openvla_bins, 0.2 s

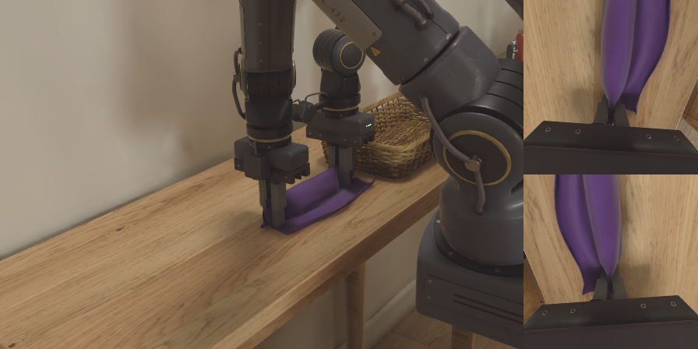R 138 7 1154, 5 93 36, -77 -20 61, 7. L 19 65 1025, 5 93 37, 77 20 -61, 8. Base. Camera 452, -5 -93 -37

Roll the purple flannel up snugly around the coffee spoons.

126 107 121 128 128 128 13 126 108 121 128 128 128 15 128 128 128
